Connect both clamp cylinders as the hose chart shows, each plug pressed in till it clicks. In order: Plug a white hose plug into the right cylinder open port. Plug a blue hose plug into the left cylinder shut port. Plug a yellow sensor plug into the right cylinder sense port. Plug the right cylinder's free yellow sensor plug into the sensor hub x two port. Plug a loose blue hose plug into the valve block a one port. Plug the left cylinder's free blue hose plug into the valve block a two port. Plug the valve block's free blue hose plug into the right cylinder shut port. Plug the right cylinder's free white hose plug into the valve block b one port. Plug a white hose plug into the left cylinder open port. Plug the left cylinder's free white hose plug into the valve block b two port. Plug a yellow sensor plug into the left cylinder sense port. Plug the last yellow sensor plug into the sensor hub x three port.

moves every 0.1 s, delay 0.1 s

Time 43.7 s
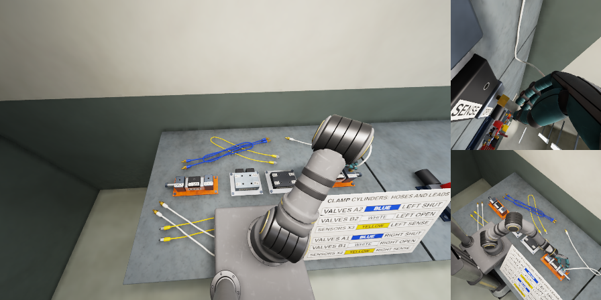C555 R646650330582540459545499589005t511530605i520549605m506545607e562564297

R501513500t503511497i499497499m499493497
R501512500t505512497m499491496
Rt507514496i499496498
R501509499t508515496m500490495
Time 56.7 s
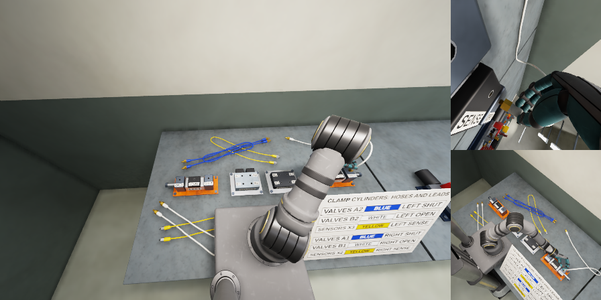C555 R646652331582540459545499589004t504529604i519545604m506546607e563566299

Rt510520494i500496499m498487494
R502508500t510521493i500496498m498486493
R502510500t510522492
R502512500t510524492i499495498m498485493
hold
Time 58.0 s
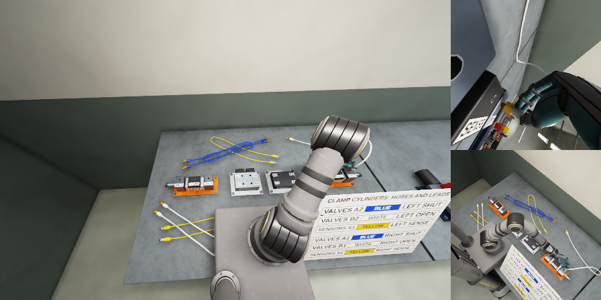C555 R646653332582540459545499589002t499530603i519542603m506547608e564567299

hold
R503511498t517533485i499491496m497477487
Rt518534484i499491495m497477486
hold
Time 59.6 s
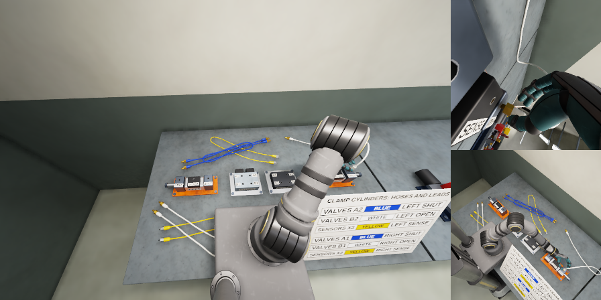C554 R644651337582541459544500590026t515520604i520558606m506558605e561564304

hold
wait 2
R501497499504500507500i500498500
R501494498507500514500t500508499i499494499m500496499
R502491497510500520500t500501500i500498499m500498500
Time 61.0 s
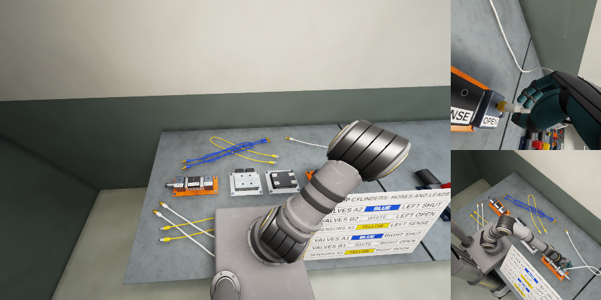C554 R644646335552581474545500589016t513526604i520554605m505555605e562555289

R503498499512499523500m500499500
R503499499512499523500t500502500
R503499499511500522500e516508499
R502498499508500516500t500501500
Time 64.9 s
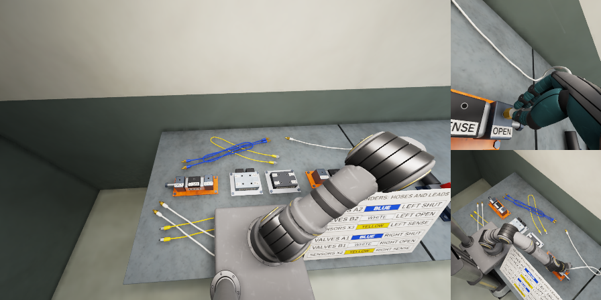C555 R647651330514599494545499589004t513528604i519542605m506548605e572561281

R501513500t502520493m498487494
Rt502521492m498486493
Rt501521491m498485492
Rt500521491i499494497
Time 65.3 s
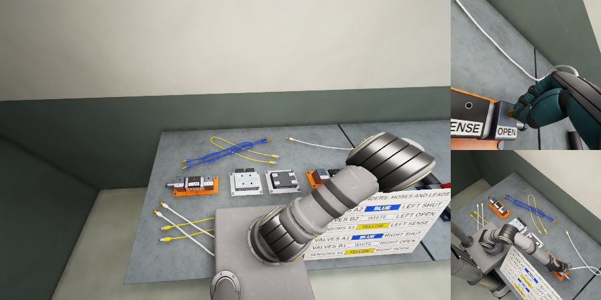C555 R646653330513599494545499590000t514530604i518538604m505548606e574562281

hold
Rt499521490i498493496m504486492
R503504500t499516494i498495498m504487493
R502503500t500505498i499499499m502496498
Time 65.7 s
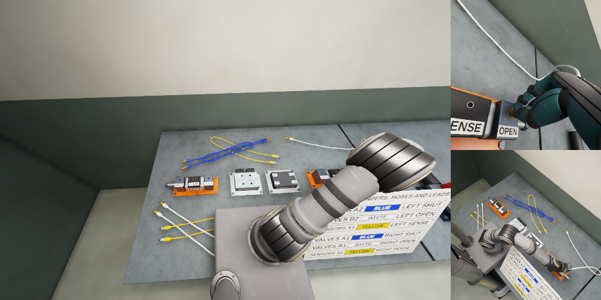C555 R646653330513599494545500590000t514532603i520538603m500547605e574562281

R501502501t500499500i500501500m500501500
R500501501t500499500i500501500m499501500
R499498502t499498500i500502500m499502500
R498495502497500494500t499498500i500503500m499502500
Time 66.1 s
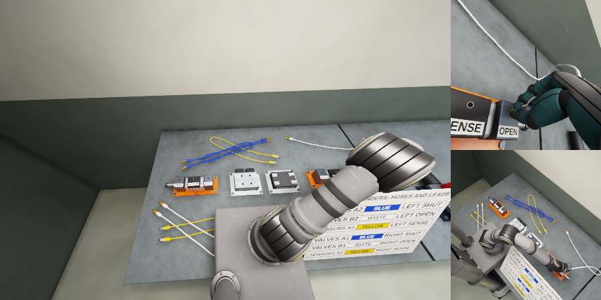C555 R646654330513599494545500589002t515529604i520540604m500548605e573562281

R497493502493500487500t499494500i502510501m501506500
R497491502491500482500t498493500i501513501m502505500
R498491502490500479500i500511501m503504500
R499493501489500479500t498499501m504502500
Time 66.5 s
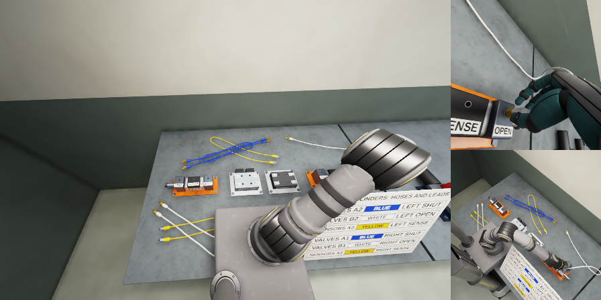C554 R644649335526596487544500590016t514523604i521550604m501554605e568557286

R499495501489501479500i499503501
R498498501489500479500
R498499502489500478500t500501500m501500500
R497501502489500478500m501500500
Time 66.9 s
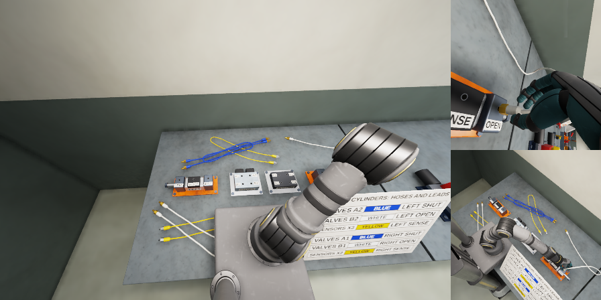C554 R645647335547585476545500590019t512523605i520555605m504555605e564556288

R497502502489500479500
R497502502489502480500
R498502502489504481500e498508517
R499502503489508483500
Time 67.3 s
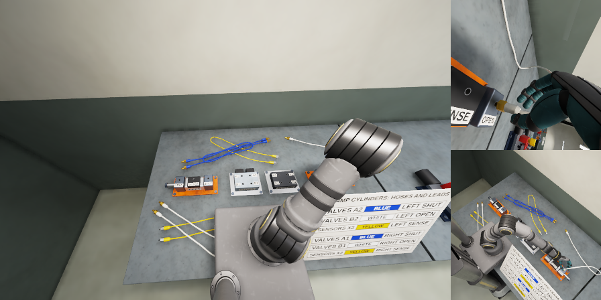C554 R644647336565568467545500589019t513524605i520555605m505555605e561557292

R500502503489513486500
R500502503489516488500
R500502503489518489500
R500502503489518490500
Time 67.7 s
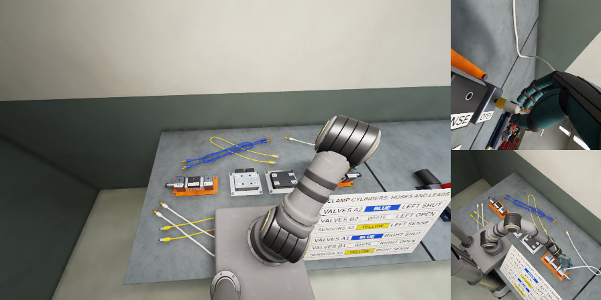C554 R645647336570554453555502583019t513524605i520555605m505555605e561561299

R500502502489519490500
R500503502489519490500
R500503503489519490500
R500503503489518489500
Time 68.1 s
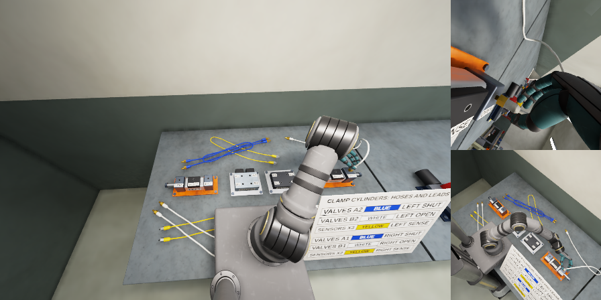C554 R645647336562537431574504568019t513524605i520555605m505555605e561568308

R501503503489518489500
R501502502489518489500
R501502501489517490500
R500502501492513493500
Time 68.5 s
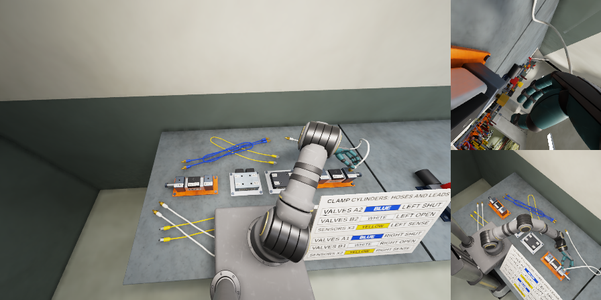C554 R645648336551523417585502553019t513524605i520555605m505555605e563580316

hold
R500500500
hold
hold
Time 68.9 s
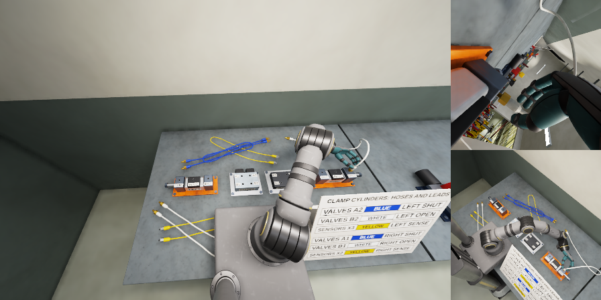C554 R644648336542514411590500543019t513524605i520555605m505555605e565587319

hold
hold
hold
hold
R501499500
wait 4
Rt500505500i500495500m500495500
R499500500
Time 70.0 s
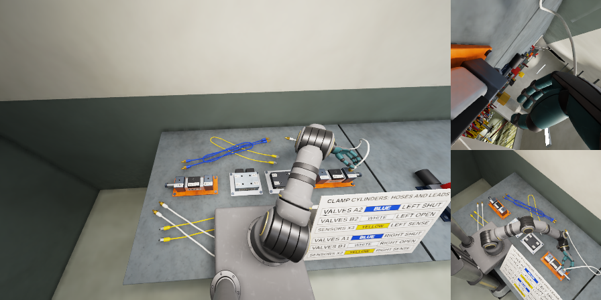C554 R645648336542514411590500543019t513524605i520555605m505555605e565587319

Rt500505500i500494500m500495500
Rt500505500i500494500m500495500
Rt500505500i500499500m500495500
Rt500500499m500495500
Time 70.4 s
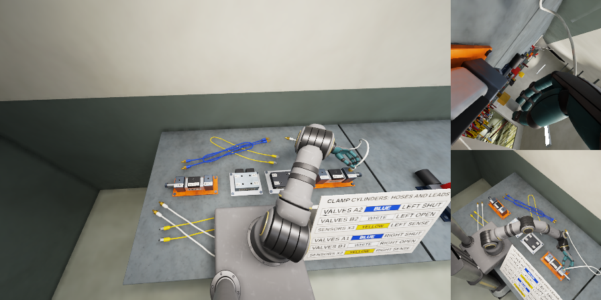C554 R645648336543514411590500543009t513528605i520551606m505550605e565587319

Rt500500499m500494499
Rm500493499
Rm500494499
Rm500494499
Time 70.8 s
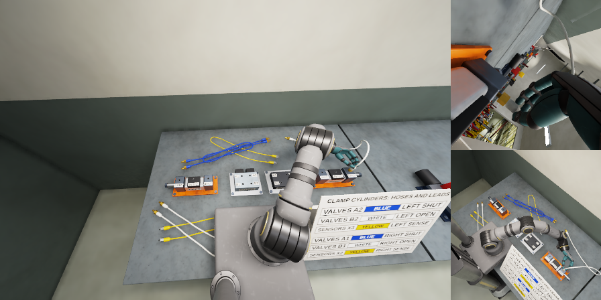C554 R645648336542514411590500543007t512527605i520550606m505544606e565587319

Rt501509498i499495499m499496498
Rt502519494i498490497m499492495
Rt502521492i498489496m499490494
hold
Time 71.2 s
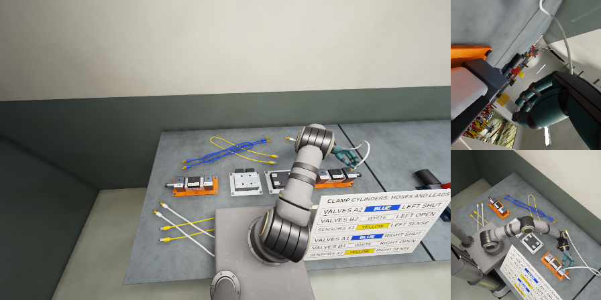C554 R645648336542514411590500543005t512528605i520547605m506543606e565587319

Rt502522491i498490496m497489494
Rt503526489i498489495m496487493
R500501499t503530486i497487494m496485491
R501502499t504533484i497485493m496484490
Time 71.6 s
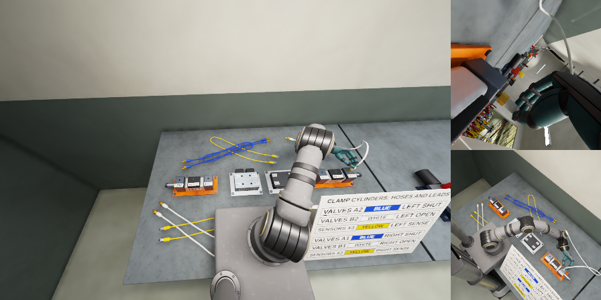C555 R646650331542514410591500542003t513528605i519546605m507543606e566590315

R501504498t505536480i497483492m496482488
R501506498t505534482
R501508497t504530485i500486494m498484490
R501511498t503525489i499489495m498486492
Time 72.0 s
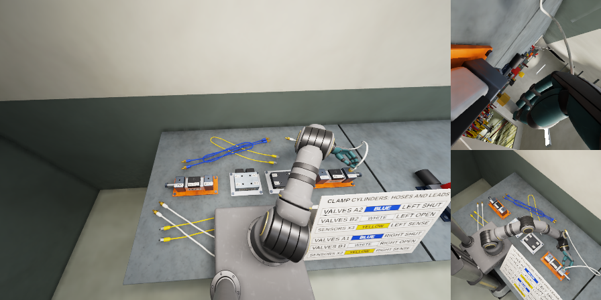C555 R646650331542514410590500543002t512529605i518545605m506543606e566590315

R501512498t503521492i498492497m499488494
R501513498t502516495i497495498m499491495
Rt503511497i499497499m500493496
R501510497t505510498m502494497
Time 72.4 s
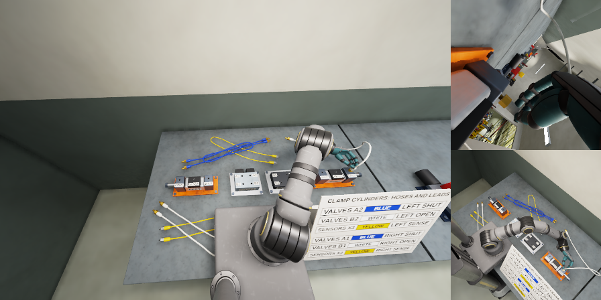C555 R647651331542514410590499543003t508528604i520545605m503543606e567591315

hold
hold
hold
hold
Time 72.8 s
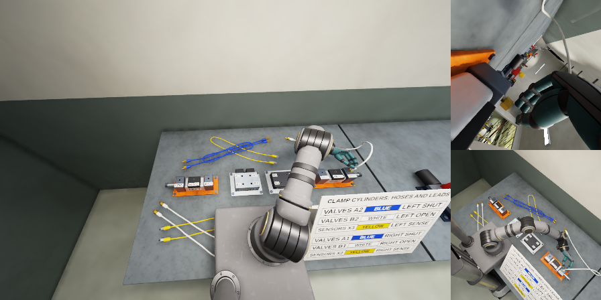C555 R647652331542513410590499543004t505528605i520545605m506544607e567592315

hold
R500509497
R500511497
R501512497
hold
R500510497
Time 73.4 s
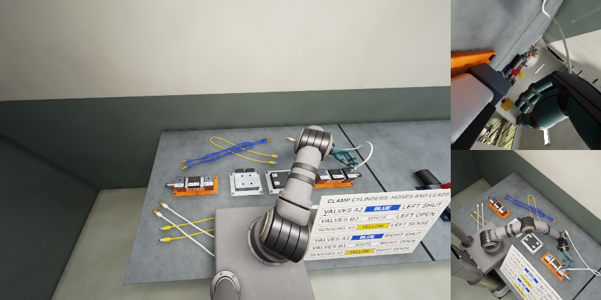C555 R647653331543513410590499543004t504527605i520544605m506544607e567592315

hold
hold
R500506497i500498500
R500504498t510509498i500501500m499495497
R500503498t510502500i501507501m499503498
